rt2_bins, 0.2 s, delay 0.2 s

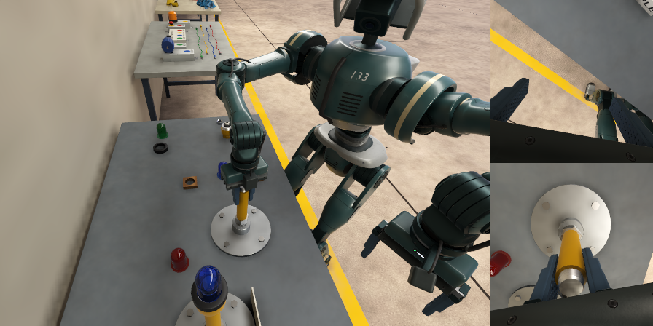R 493 60 152, 0 1 -100, -98 19 0, 30. L 416 425 244, 0 0 -100, 0 -100 0, 110. Base. Camera 770 424 684, -45 -60 -66, -82 57 4

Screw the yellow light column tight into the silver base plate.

0 128 128 128 128 126 37 207 128 128 128 128 128 128 0 128 128 128
